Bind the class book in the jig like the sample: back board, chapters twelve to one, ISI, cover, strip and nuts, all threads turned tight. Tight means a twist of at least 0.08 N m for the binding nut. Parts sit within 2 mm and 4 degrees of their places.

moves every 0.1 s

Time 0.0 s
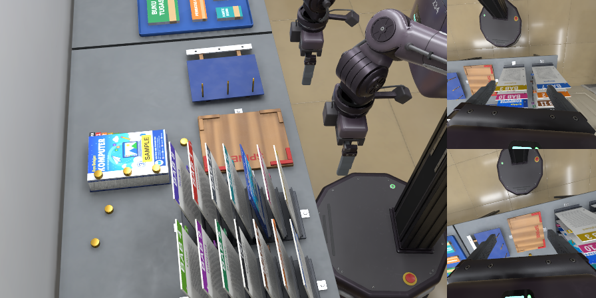C555 R547742484500600500498500400110e584625536 L554722407500600500498500400110e617639366

R501499501 L501499501
R501497501 L501497501
R501491501e499492499 L502490501e498490501
R502482501e498483499 L502482501e498482501
R502476501e500478500 L502476502e498477501
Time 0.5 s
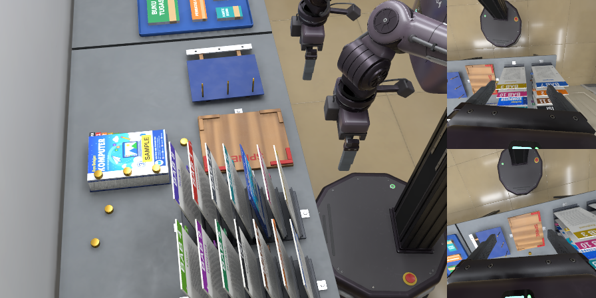C555 R547736484500600500498500400110e585621536 L554716407500600500498500400110e618635366

R502475501e501479500 L502474502e499477502
R501477501e500480500 L501476501e499478502
R500480501e499481499 L501480501e498479501
R500480502e499481499 L501480501e498480500
R501481501e498481499 L501481501e497480500
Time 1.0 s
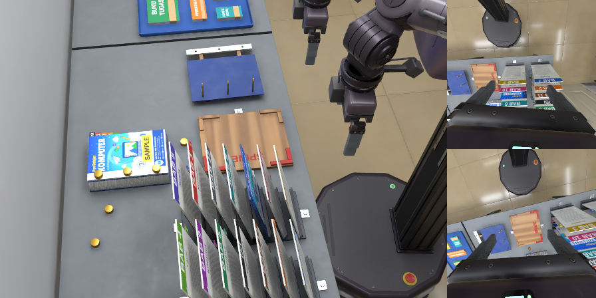C555 R546724484500600500498500400110e585610536 L554704407500600500498500400110e618623366

R502486501e495483497 L501486501e495481499
hold
hold
hold
hold
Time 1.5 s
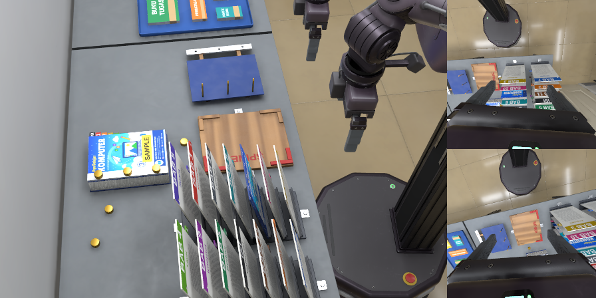C555 R547722484500600500498500400110e584605536 L554702407500600500498500400110e617619366

hold
B501500501
B504498508
B510494519
B518489533
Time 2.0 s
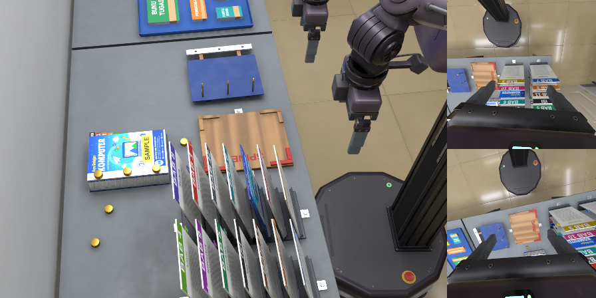C555 R544722481500600500502500400110e581605535 L555701405500600500502500400110e618619367

B525486544
B531483554
B535481562
B539479569
B541479573
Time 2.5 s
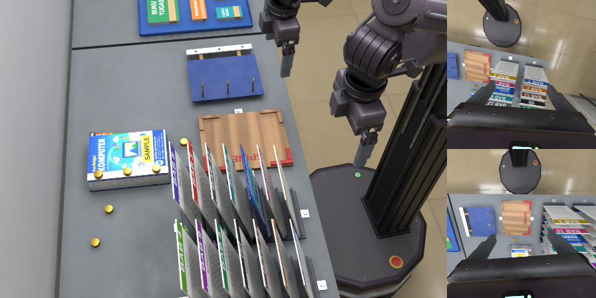C555 R526722469500600500525500403110e552605530 L554702397500600500525500403110e624619374

B542479575
B541479573
B539479570
B536481565
B531483557
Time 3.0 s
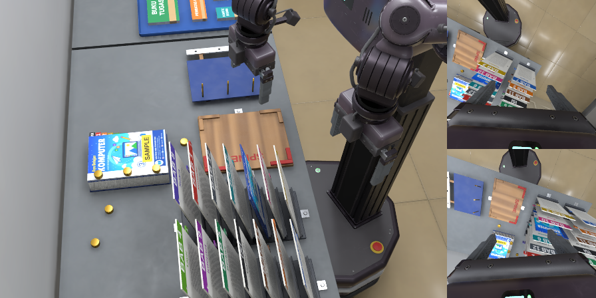C555 R510722449500600500550500413110e519605515 L556702387500600500550500413110e631619384

B526486547
B520489537
B513492525
B506496512
hold
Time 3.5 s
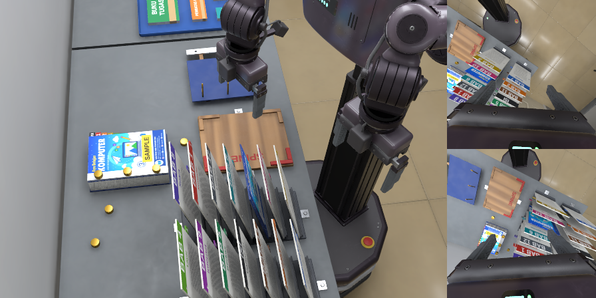C555 R506722440500600500558500419110e505605505 L558702384500600500558500419110e634619389

hold
hold
L499499501
hold
hold
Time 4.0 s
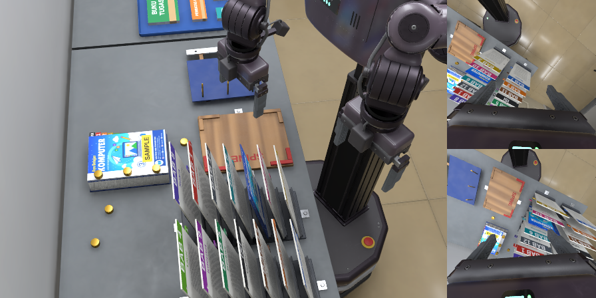C555 R506722441500600500558500419110e505605505 L558701384500600500558500419110e633619389

hold
hold
hold
R499500503500503500460 L499505501502498501460
R496501503500507500460 L496513499504496502460
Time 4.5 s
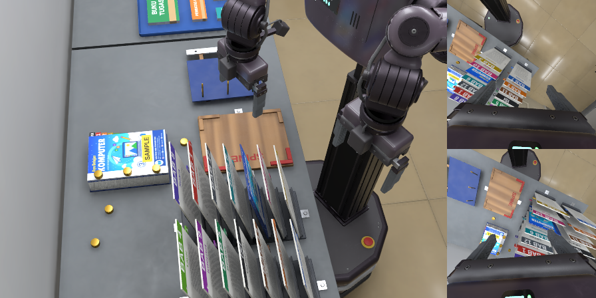C555 R506722441500600500555500417110e505605505 L558703384499600502560503420110e633620388

R493503504500511501460 L493525497507492504460
R491504505501515501500 L490534496510489506460
R491505506501518500460 L491539497511488506460
R491505507500519501460e481510503 L492541500511487506460
R490505509500519501468e480511503 L494542504511487506460
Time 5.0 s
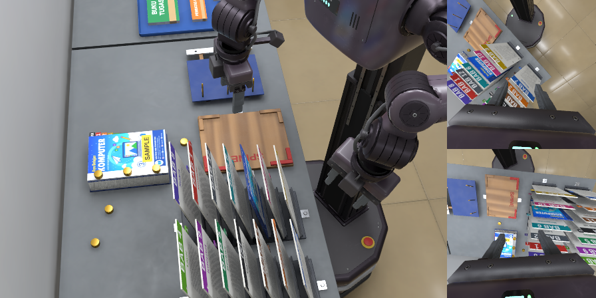C555 R501725443499600502527502404064e500608506 L553724382487597521574524437049e635634377

R491505510501518500500e485509502 L495542508511487506460
R491506510501518501500e483512502 L496543510511486505460
R491506509500519501500e482513503 L497543512512486504472
R491506508500519501500e483513503 L498542515511486504500
R491507509501518501500e481516503 L499542518511485504500
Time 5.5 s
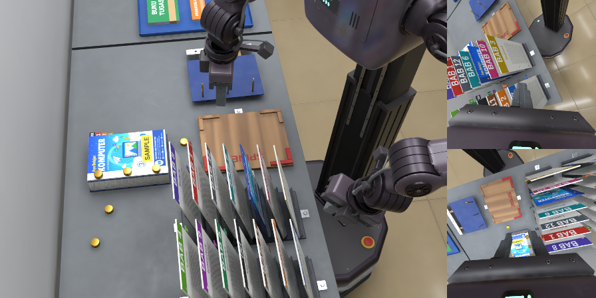C555 R495728447499600503491503400040e490614509 L551748388471589536585541466000e640656371

R491507510501518500500 L501540522511486503500
R492507510500519500500 L502538524511486503500
R492508511500519501500e488511504 L502536527510485503500
R492509512501518501500e483517505 L502535529510485503500
R492509511500518500500 L502533532511485502500
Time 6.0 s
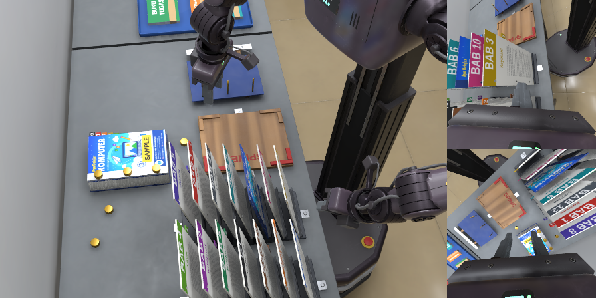C555 R491733453500600505457504410040e482622513 L551770402456578544587549500000e643668372

R493510511500519500500 L502530533511485502500
R493510512500518501500e490512505 L502526535510485503500
R494510513501518501500e486518508 L502523537509485503500
R494510513501519500500e486518509 L501519538509485502500
R494511513500519500500 L500516538510484502500
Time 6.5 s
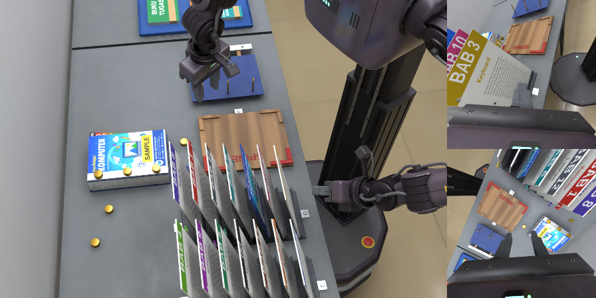C555 R487739459501600506427505431040e475630518 L552783421440567543580549535000e647683377

R494512514500518500500 L500512538510484503500
R495513514500518500500e488520512 L500508537509484503500
R496512514500519501500e488522513 L499504536508484503500
R496513516501519500500e492516511 L498500535508484503500e516524530
R496513516501518500500e492515513 L498496532507483503500
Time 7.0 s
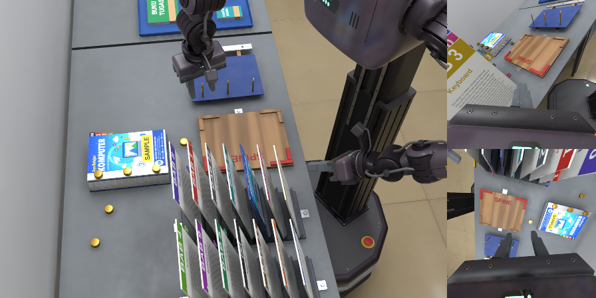C555 R484746465503600506409505458040e469639525 L551786439426558534564545563000e655698390

R497514516500518500500e491521515 L498493529507483503500
R499514516500518500500e493519515 L498490526506483503500
R499515517500518500500e496514514 L499487523506483502500
R500515517500519500500e497513514 L501484518505482502500
R501515517500519500500e497515515 L502482513504482502500
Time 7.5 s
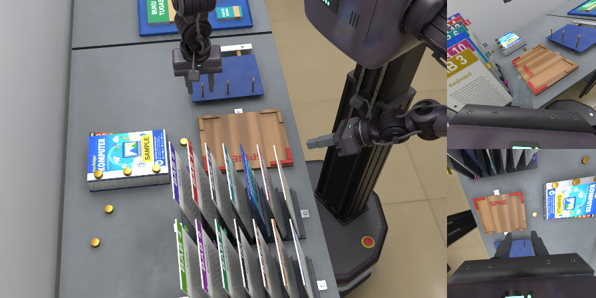C555 R483755475505600505400505496040e466648533 L551779453415551511534538586000e664704408

R501515518501518500500e496521519 L504481509503483502500
R502515518501518500500e497522520 L505482504502483501500
R503515518500519500500e500520519 L505486501501487500500
R504516519500519500500e501521522 L504491500500492500500e502501511
R505516518500518500500e502519522 L502495500500496500500e499502503
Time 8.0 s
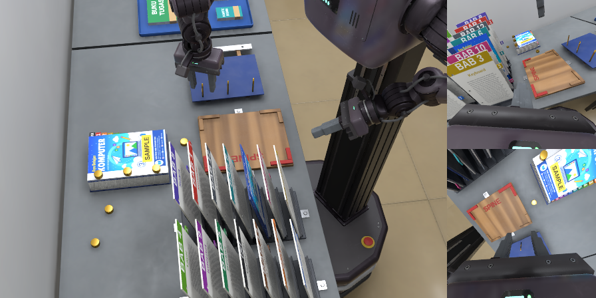C555 R485764485507600503405506532040e466659545 L553772454414551492512536593000e668704422

R506515518500518501500
R507514518500519501500 L501500500
R508514519500519500500e507519524
R509514520500518500500
R509513521500518501500
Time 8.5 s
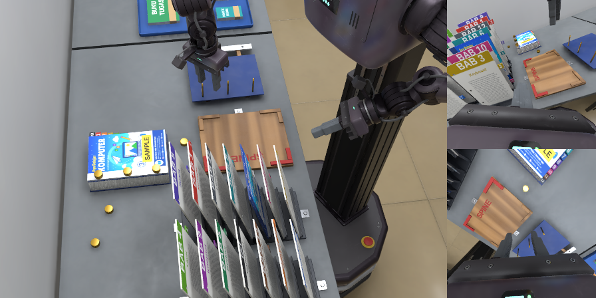C555 R488771494507600501420505560040e469668557 L553772454414551492512535593000e668704422

R509512520500518501500
R510512519500519501500e512512522
R510511519501519501500e512513523
R511511520501518501500e512508520
R512510520500518502500
